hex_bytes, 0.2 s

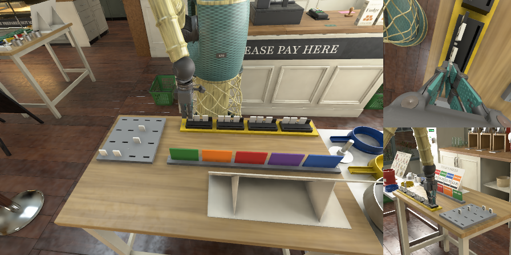R -50 547 661, 0 100 0, -11 0 -99, 5. Base. Camera 1408, -4 69 72, 100 6 0

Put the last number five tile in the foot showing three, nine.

7FF80082D800800800FFF800800800
